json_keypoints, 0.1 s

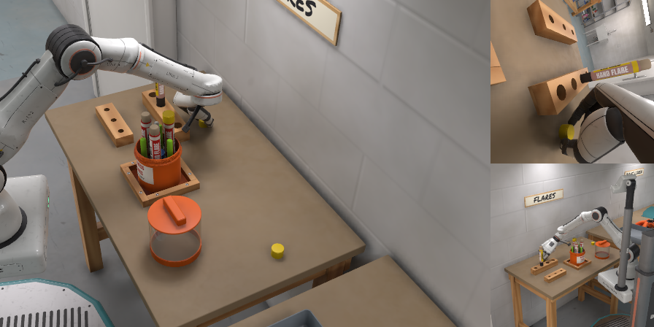R 650 422 26, 43 31 -85, -60 80 -1, 15, tips 21 40 177, 22 90 178, 9 62 105, -14 58 93, -30 56 84. Camera 409 -1142 1192, 18 74 -65, 98 -20 5
{"arm": {"points": [598.0, 384.6, 127.9, 660.2, 407.8, 26.4, 639.3, 436.0, 26.2], "thumb": [21.2, 39.5, 176.6], "index": [21.8, 90.2, 177.8], "middle": [8.5, 61.7, 105.2], "ring": [-13.7, 57.5, 93.3], "little": [-30.3, 55.8, 84.5]}}

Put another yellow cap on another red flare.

{"arm": {"points": [598.5, 384.6, 139.5, 656.2, 413.8, 37.9, 644.3, 430.0, 37.8], "thumb": [21.2, 44.5, 175.5], "index": [21.7, 86.9, 177.6], "middle": [8.5, 61.7, 100.2], "ring": [-13.7, 57.5, 89.7], "little": [-29.4, 55.8, 80.9]}}
